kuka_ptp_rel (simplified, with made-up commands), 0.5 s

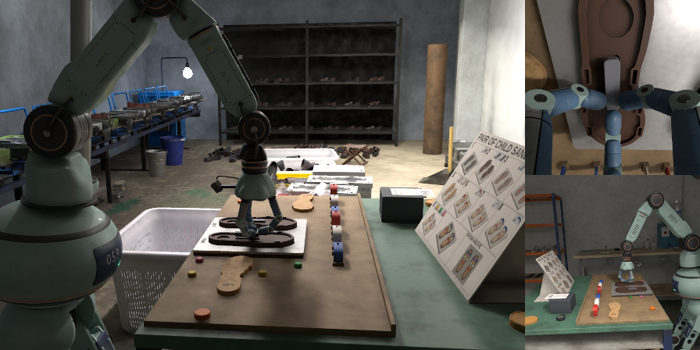R joints -6 29 117 -2 28 -53, 426 45 905, 0 -1 -100, 48 88 -1, 13, tips 0 -16 133, 13 8 133, -10 7 132. Torso joints 309. Base. Camera 593 -1130 1299, -12 97 -21, 99 12 -1

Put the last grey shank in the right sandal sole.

PTP_REL {A1 0.29, A2 -0.04, A3 0.59, A4 1.07, A5 -1.08, A6 -1.20}
GRIP(0.0)
SET_middle({middle_x 1.0, middle_y -0.9, middle_z -2.3})
